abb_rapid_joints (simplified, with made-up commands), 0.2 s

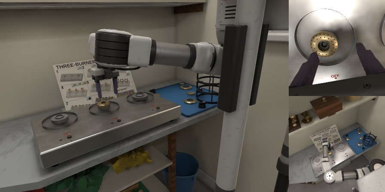R joints -79 101 92 97 79 88 -24, 690 264 973, -2 0 -100, 12 -99 0, 68. Torso joints 663. Base. Camera -146 518 1269, 83 -44 -35, -48 -87 -6
MoveAbsJ [-79.2,100.8,91.9,97.4,79.1,87.7,-24.5], v10, fine, tool0;
g_MoveTo 68.4;
Set_torso [663.5];
Set_base [0.0,0.0,0.0];

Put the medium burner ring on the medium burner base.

MoveAbsJ [-76.5,102.7,91.5,102.7,76.5,87.9,-39.8], v300, fine, tool0;
g_MoveTo 82.4;
Set_base [-0.1,-0.1,0.0];
